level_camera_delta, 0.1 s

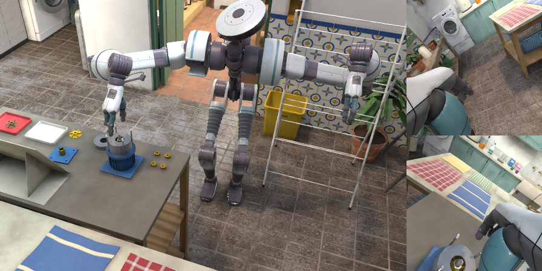R -322 1029 1330, 0 100 0, -32 0 -95, 57, tips 22 4 153, 21 108 155, 9 55 93. L 662 995 1447, 0 100 0, 17 0 98, 119, tips 21 14 152, 30 -130 154, 6 -130 154. Base. Camera 1253, 2 63 78, 100 -4 0

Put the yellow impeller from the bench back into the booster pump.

R479487516500497500487t500510497i502489489m500500500 L500500500 B500500500
